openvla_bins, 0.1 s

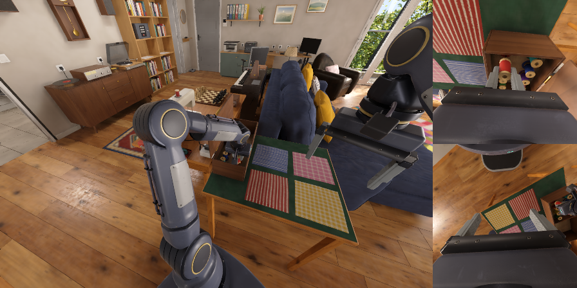R 275 51 323, 0 76 65, -72 -45 53, 110. L 111 68 741, 12 50 86, -94 -22 26, 25. Base. Head 44 40. Camera 686, 0 -76 -65

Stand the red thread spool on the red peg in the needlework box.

128 128 128 128 128 128 255 128 129 129 128 128 128 48 128 128 128 128 128
